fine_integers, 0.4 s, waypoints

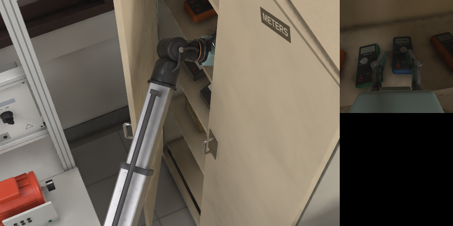R 595 -743 1235, -11 -90 -41, -99 13 -3, 51. Base. Camera -245 -160 2559, 48 -20 -86, -41 -91 -1
59505,-74343,123545,13872,-16126,9268,5101,0,0,0

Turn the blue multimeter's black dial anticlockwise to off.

57652,-77668,123070,9583,-19133,5933,5017,-19,0,0
